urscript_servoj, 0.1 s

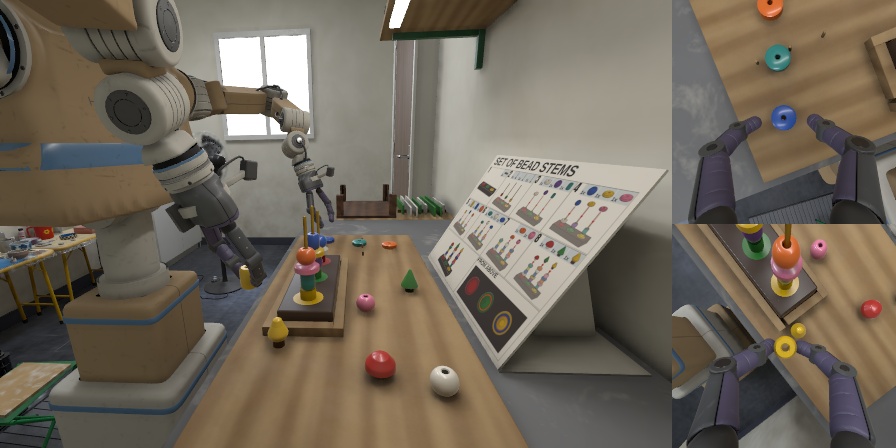R joints 106 44 -113 142 -56 -20 -138, 312 -180 125, 25 30 -92, 77 -64 0, 20, tips 0 -17 146, 0 19 146. L joints 103 61 -123 127 -51 -23 -142, 376 313 80, 37 -13 -92, -34 -94 0, 53, tips 0 35 146, 0 -35 147. Torso joints 507. Base. Camera 465 -577 300, -6 97 -25, 100 6 -2
servoj([1.8459, 0.7647, -1.9791, 2.4737, -0.9857, -0.3475, -2.4167]) # right
rq_move(215) # right
set_thumb([0.000, -0.017, 0.146]) # right
set_index([0.000, 0.019, 0.146]) # right
servoj([1.8035, 1.0669, -2.1415, 2.2182, -0.8843, -0.4073, -2.4835]) # left
rq_move(147) # left
set_thumb([0.000, 0.035, 0.146]) # left
set_index([0.000, -0.035, 0.147]) # left
set_torso([0.507])
set_base([0.000, 0.000, 0.0000])

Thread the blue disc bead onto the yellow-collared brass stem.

servoj([1.9941, 0.5761, -1.9067, 2.4256, -1.0116, -0.1888, -2.2069]) # right
rq_move(245) # right
set_thumb([0.000, -0.008, 0.142]) # right
set_index([0.000, 0.006, 0.141]) # right
servoj([1.8060, 1.0687, -2.1409, 2.2203, -0.8861, -0.4058, -2.4827]) # left
rq_move(146) # left
set_base([0.000, 0.000, -0.0001])
